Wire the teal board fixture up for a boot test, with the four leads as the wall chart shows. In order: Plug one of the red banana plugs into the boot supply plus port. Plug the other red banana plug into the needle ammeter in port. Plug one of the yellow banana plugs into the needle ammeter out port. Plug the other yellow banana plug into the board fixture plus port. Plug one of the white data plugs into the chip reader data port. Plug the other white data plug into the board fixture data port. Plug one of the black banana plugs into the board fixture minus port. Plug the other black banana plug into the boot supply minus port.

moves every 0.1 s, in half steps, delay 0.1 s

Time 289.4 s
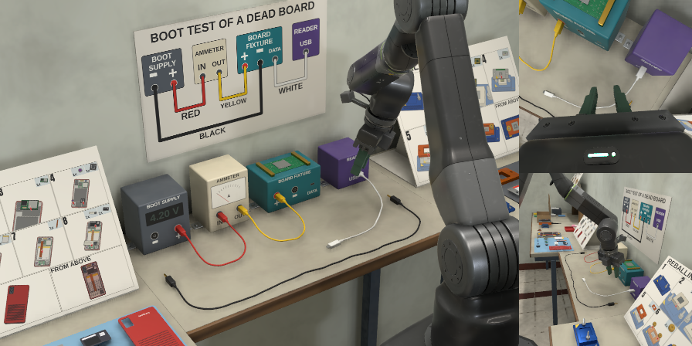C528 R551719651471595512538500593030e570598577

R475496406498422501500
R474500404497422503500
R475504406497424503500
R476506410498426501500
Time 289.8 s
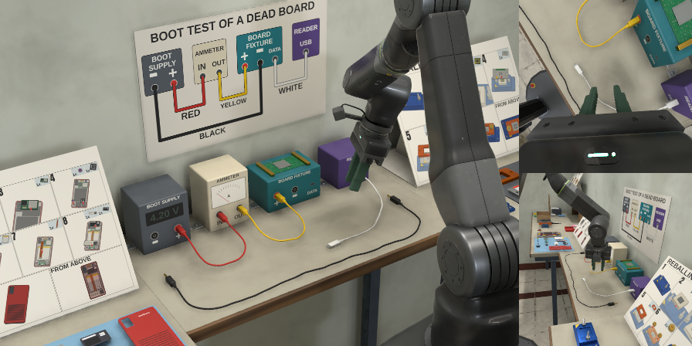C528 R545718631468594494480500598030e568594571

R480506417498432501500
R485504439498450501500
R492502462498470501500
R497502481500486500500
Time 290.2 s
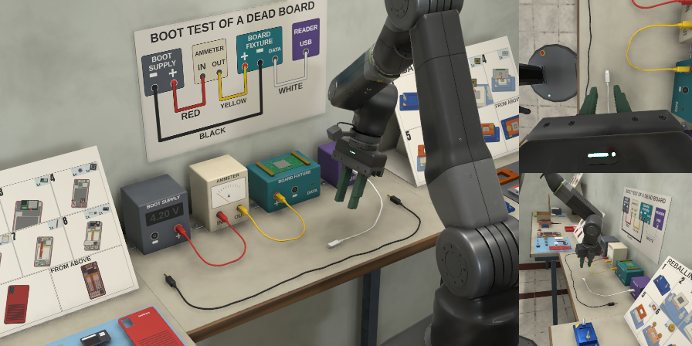C528 R540720615474594479437500577030e564593568

R499500493500496500500
hold
hold
hold
hold
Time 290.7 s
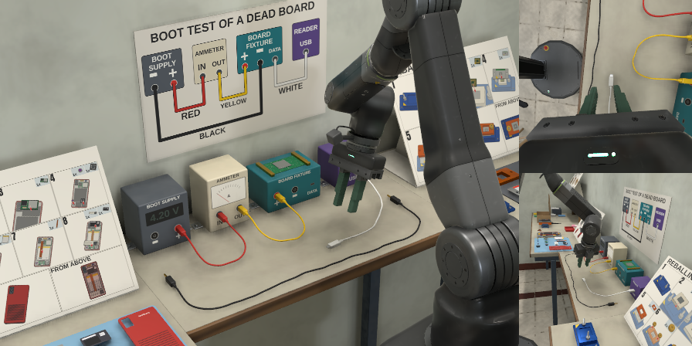C528 R540720613475594477432500573030e564593567

R493522501500506500500
R486550502500512500500
R481580503500516500500
R481592503501518502500
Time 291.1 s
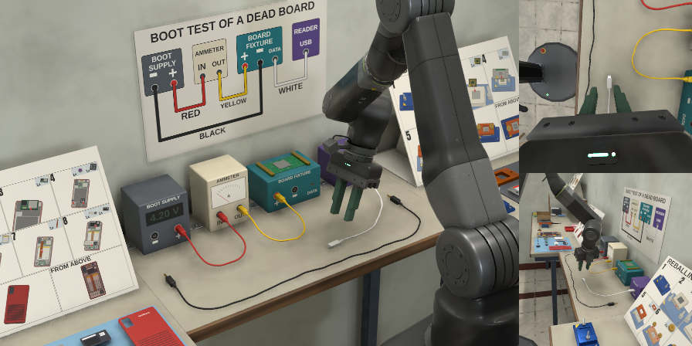C528 R538727613474594478436500577030e562595571

R490578501
R499548498502504499500
R502520499
R500506497
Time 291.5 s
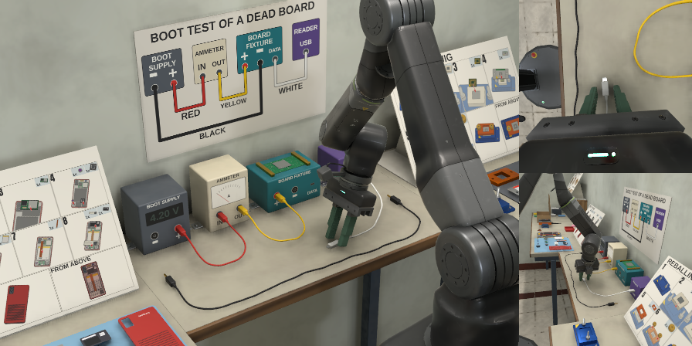C528 R536742614473594480442500581030e556604581

hold
hold
R500498500500500500470
hold
hold
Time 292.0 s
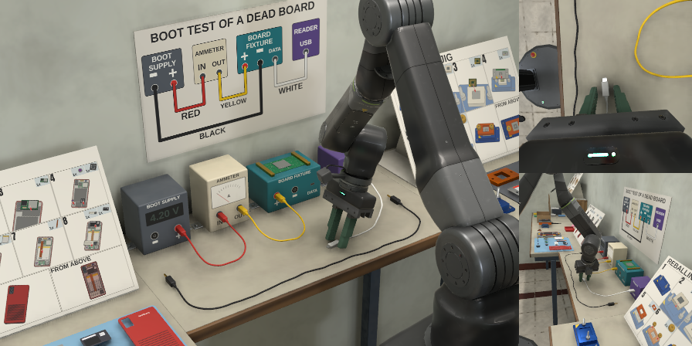C528 R536742614473594480442500581030e556605581

hold
hold
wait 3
R500478497
R500454500500502500500
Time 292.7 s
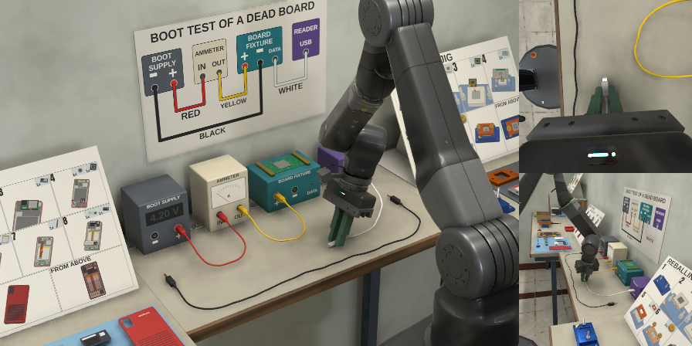C528 R536742614473594480442500581012e556605581

R501432510500518500500
R499424524500536500500
R498444538501554502500
R499474548500566500500
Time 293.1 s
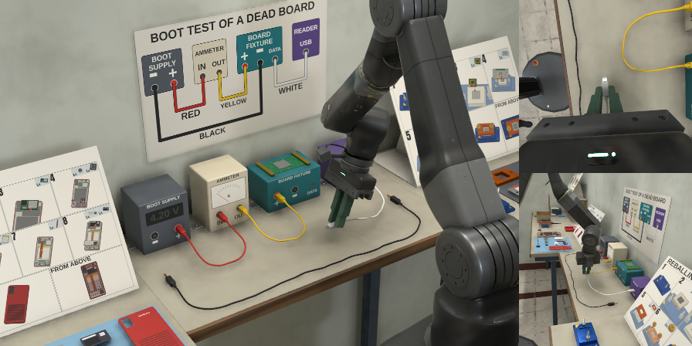C528 R536729617470594484454500589012e561597573

R499494554500570500500
R497502552500572500500
R499506551501574502500
R499506551501572502500
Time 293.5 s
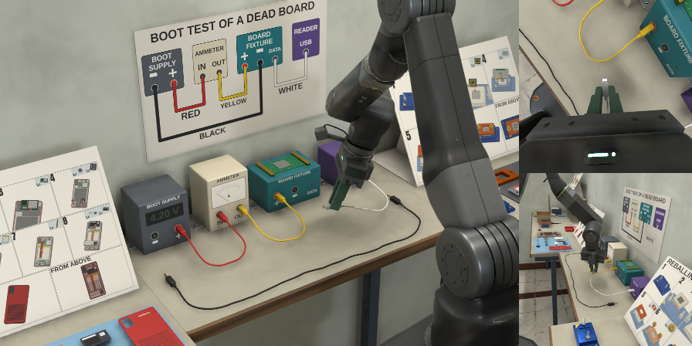C528 R535727628466594501504501600012e562596572

R500504550500572500500
R499504551502572499500
R499506554502574499500
R495510556500570500500
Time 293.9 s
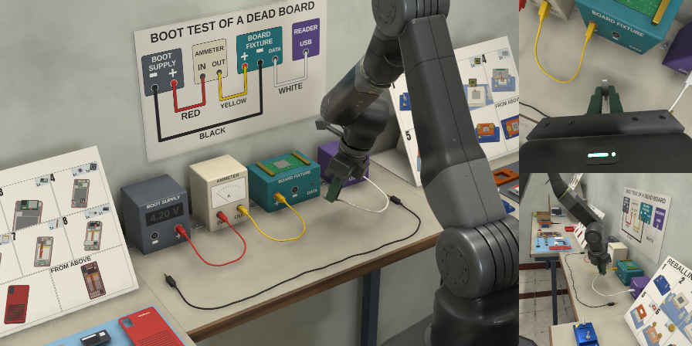C528 R535728640472594519555500583012e560598574

R487512559500554500500
R480516557503538500500
R481516545503520500500
R485510529
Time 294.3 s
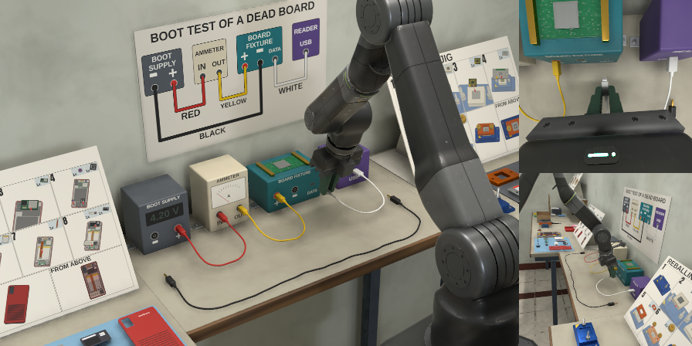C528 R533731653482594528584500554012e554603579

R492504512
R497500503500500500500
hold
hold
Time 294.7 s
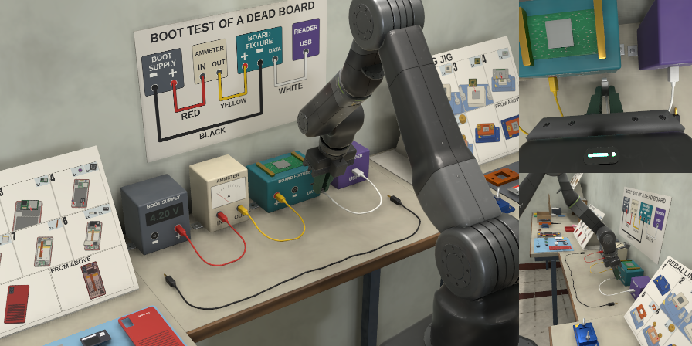C528 R530733657482594529586500551012e552606581

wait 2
R500498500
R501498504
R498498507
R497498508
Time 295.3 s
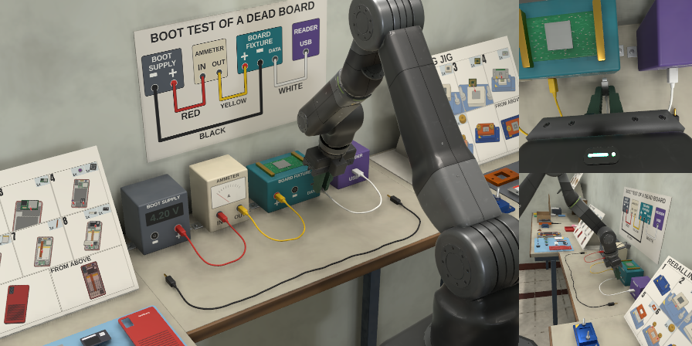C528 R530733658483594529586500551012e552607582

R494498508
R494498508
R494496508
R493496511
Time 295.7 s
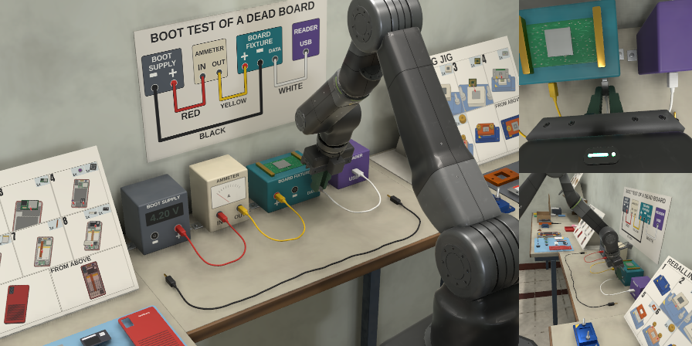C528 R529733659483594529586500551012e552608583

R492498512
R490498516
R492498512
R498498504504500502500
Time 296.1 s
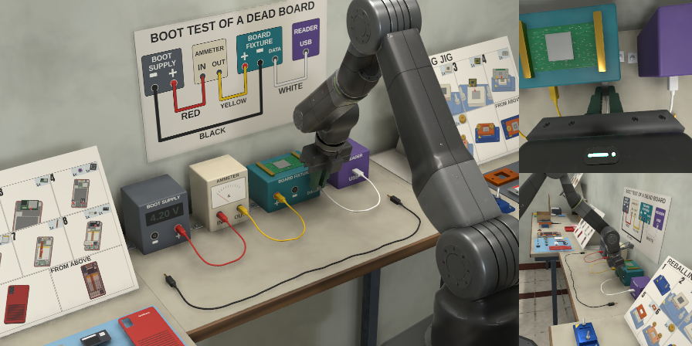C528 R529733661483595528586500551012e551609583

R500498500
R502498499
hold
hold
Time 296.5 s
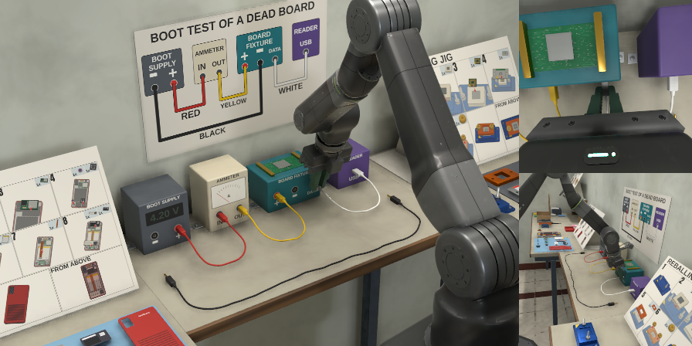C528 R529733661482594529586500552012e551608583

R502496499501500502516
hold
hold
hold
R500500497
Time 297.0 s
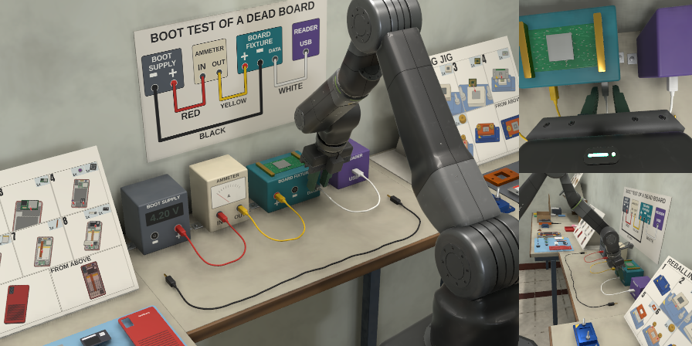C528 R529733661482594530586500552028e552608583

hold
hold
R502496496
R505480490
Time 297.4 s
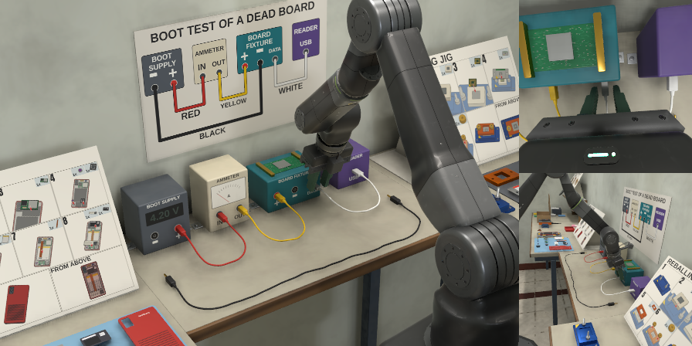C528 R529733661482594530586500552028e552608583

R514460488
R540444485
R569440483500502500500
R596454489
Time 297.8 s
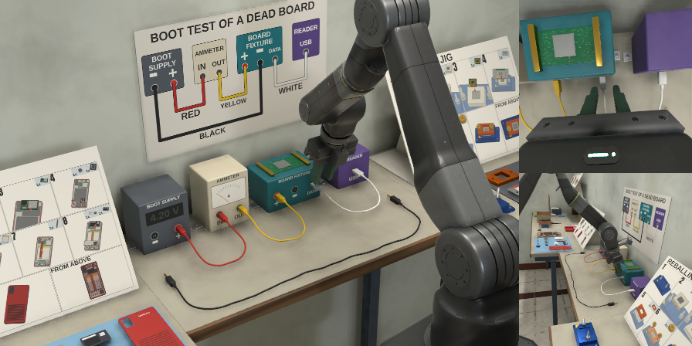C528 R533726658482594530586500552028e556603579

R608478495
R612502499
R612516499499502498500
R604524498
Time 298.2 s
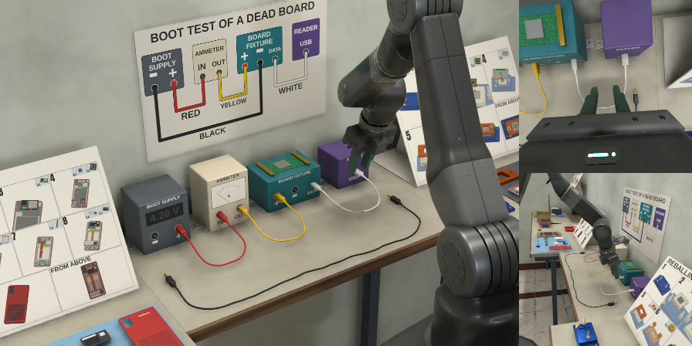C528 R555720657482594530586500551028e568597576

R587528497
R561524498
R537514497
R517506496
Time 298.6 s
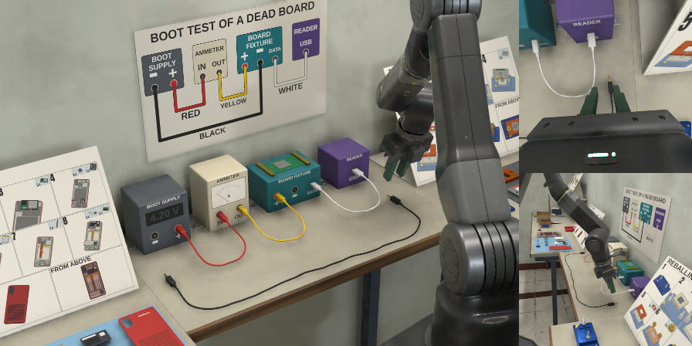C528 R574726657482594530586501550028e577599580

R506500498
hold
hold
R497516497
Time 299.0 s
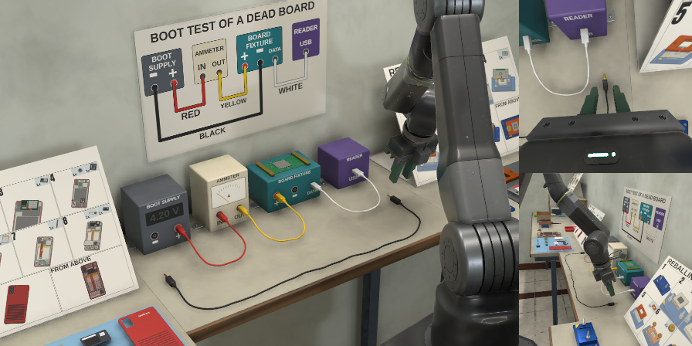C528 R576727657483594530587500550028e578599581

R497534497
R499554498
R499562498
R499552498
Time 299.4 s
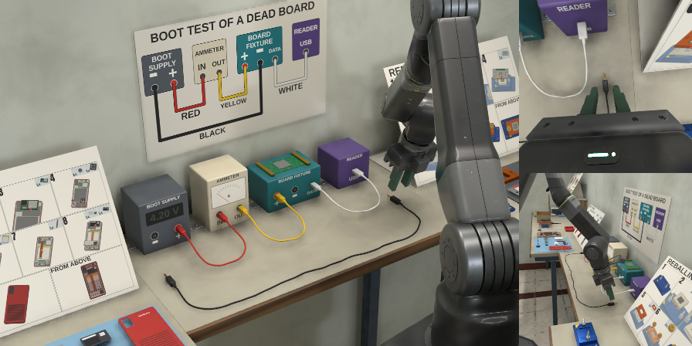C528 R576734657483594530587500550028e577603586

R500532497
R500512497
R500502497
hold
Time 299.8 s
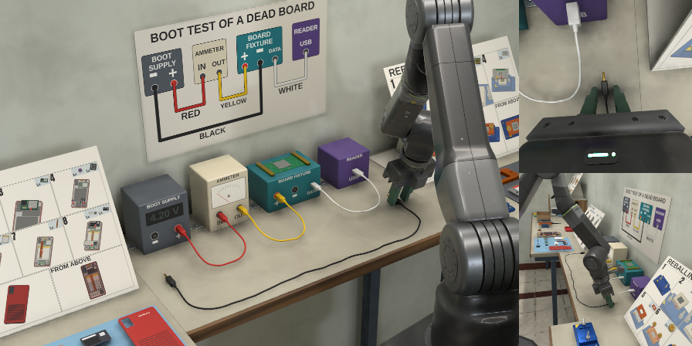C528 R576742657483594530587500550028e577608591

hold
R500498497500500500472
hold
hold
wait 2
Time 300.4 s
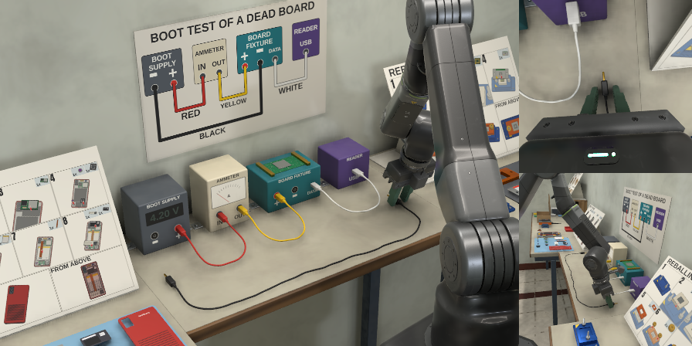C528 R576742657483594530587500550017e577608591

hold
hold
hold
R499478498
R497454497
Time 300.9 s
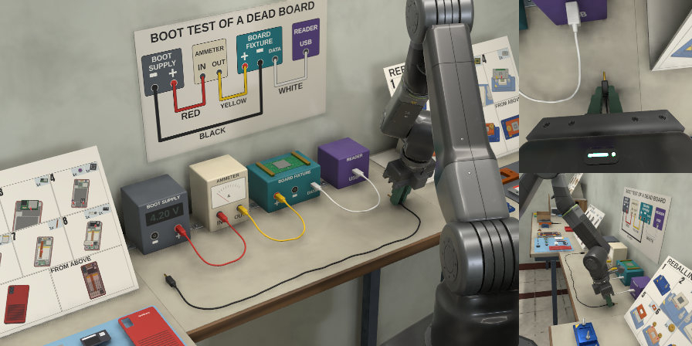C528 R576742657483594529587500550011e577608591

R488426492
R474410485
R444424474
R416452463500498500500
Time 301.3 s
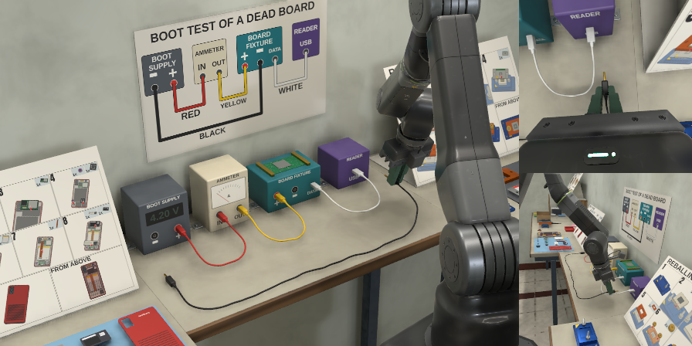C528 R572726655483594530587500550011e576600581

R398478458
R394494459
R394508462
R394520464
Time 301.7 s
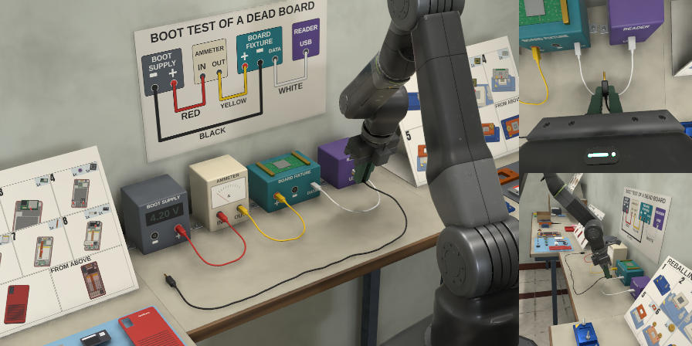C528 R550722647483594529586500551011e566595572

R396530470
R401536479
R422534504
R444528524
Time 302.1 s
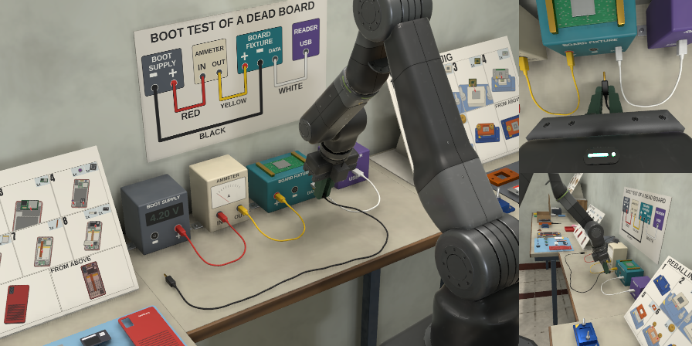C528 R528729642483594529586500551011e553599571

R468518530
R481510524
R493504514
hold
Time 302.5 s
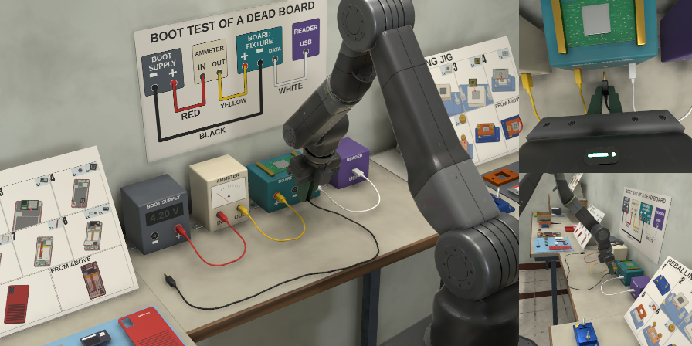C528 R521733648483594529586500551011e547605576

hold
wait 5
R501498502
R500498506500498500500
R498500507
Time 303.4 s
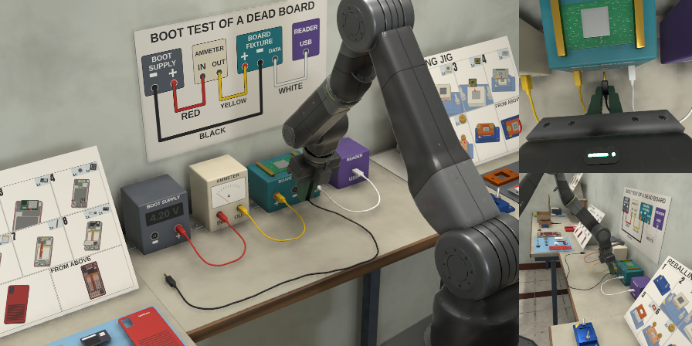C528 R521733649482594529586500551011e547605577

R495500507
R495498507
R495498507
R495498507
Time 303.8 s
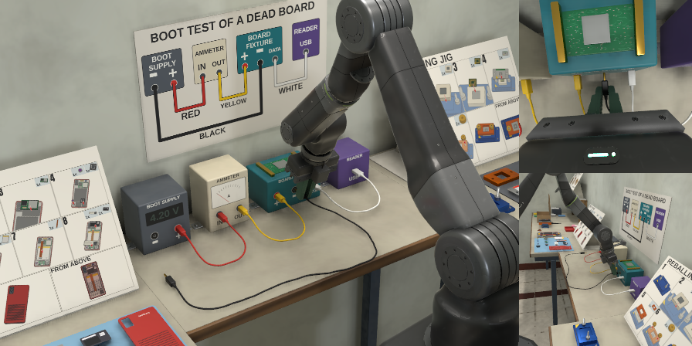C528 R520733651482594529586500552011e547606578

R497498508
R495498510
R495498512
R495498512
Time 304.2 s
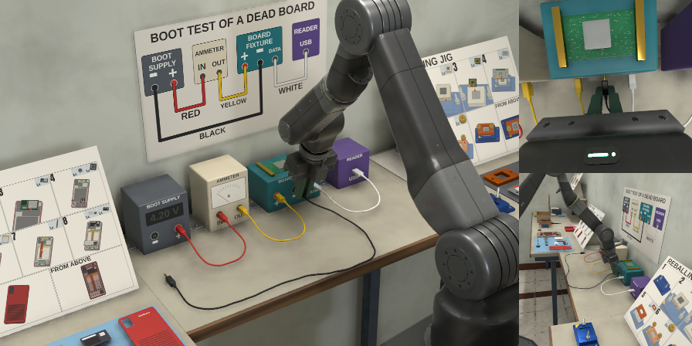C528 R519733652482594529586500552011e546607578

R495498512
R493498514
R490498516504502502500
R490500519508502503500
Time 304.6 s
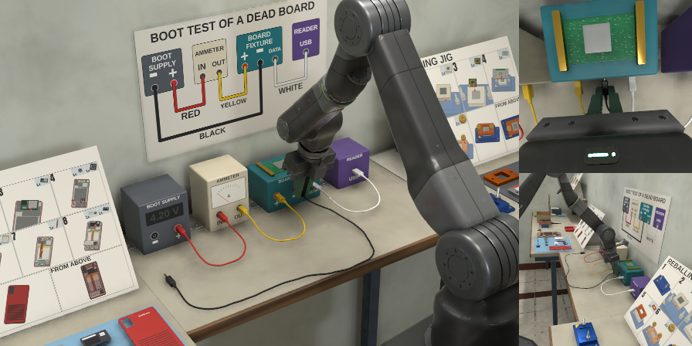C528 R518733653483594528586500552011e546608579

R495500512511500507500
R495500510
R498498507504502502500
R500496503499502498500
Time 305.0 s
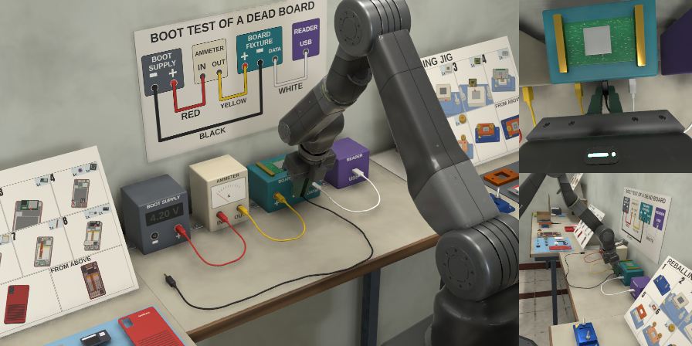C528 R518734654481593531586500552011e546608579

R501496502499500498500
hold
hold
R502498499500500500500
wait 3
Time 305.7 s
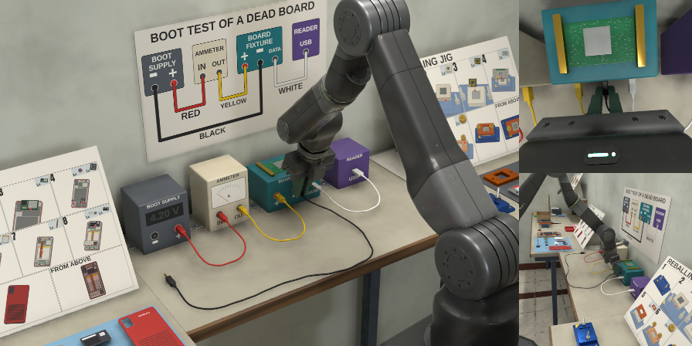C528 R518734654482594529586500552011e546607579

R502498499500500500517
hold
hold
hold
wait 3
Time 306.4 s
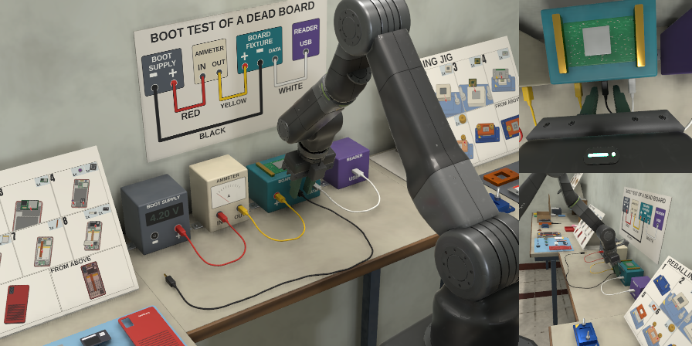C528 R518733654482594529586500552028e546607579

hold
R502480493503502500500
R501458483
R486444459
R464446439
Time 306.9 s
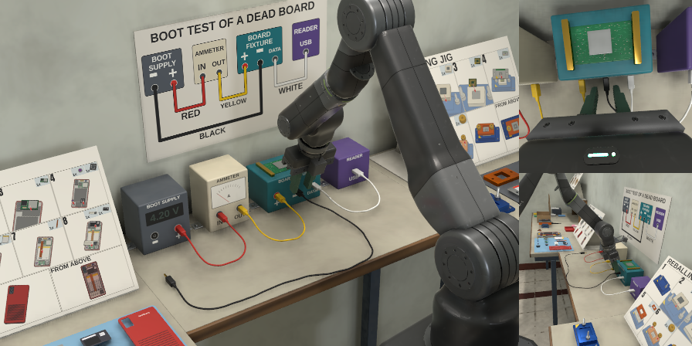C528 R518728651482594530586500551028e547604576

R441460424
R426476419
R419484417
R419484417498498501500
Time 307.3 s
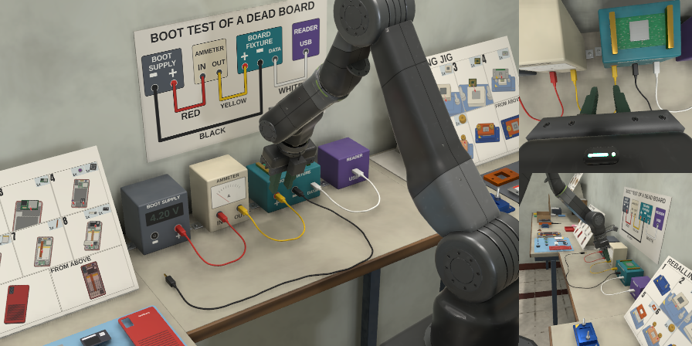C528 R504720635482594531586500551028e544598563

R417488415
R417494415
R419500417
R420506416
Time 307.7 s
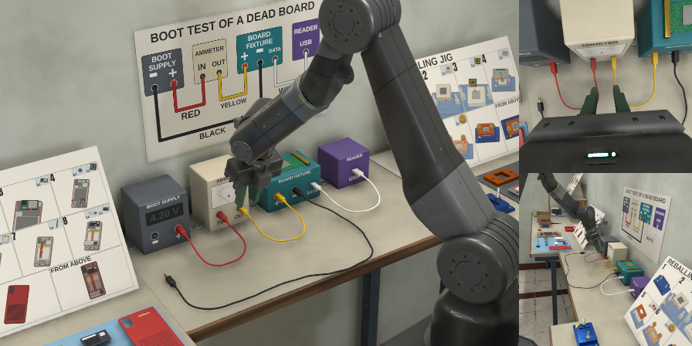C528 R486718617482594530586500551028e537596552

R420512416
R419518417500498500500
R420520418
R421520420
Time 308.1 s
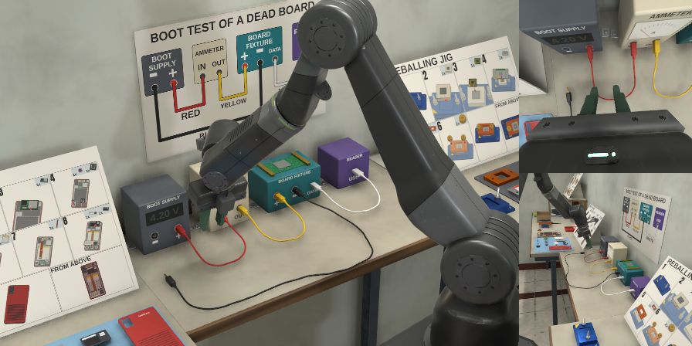C528 R468722599482594530585499552028e528598544

R427520423
R434518432
R456514451
R474506470
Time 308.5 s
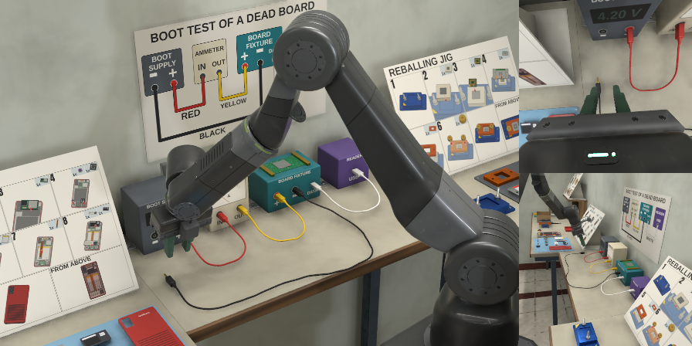C528 R452726584482594530585499552028e518604536

R490500488
hold
hold
hold
hold
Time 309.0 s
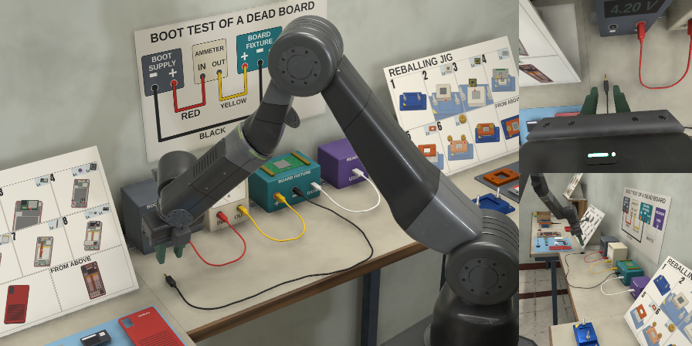C528 R449727581482594530585500552028e516605534

hold
R506498500
hold
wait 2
R502514499
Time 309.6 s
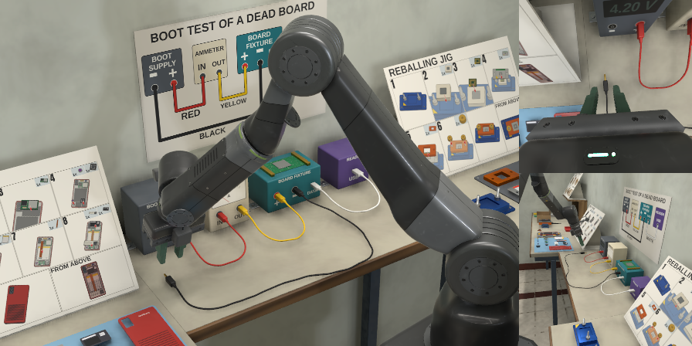C528 R450727581482594530585500552028e516605534

R502534499
R503554497
R504564499
R504552499
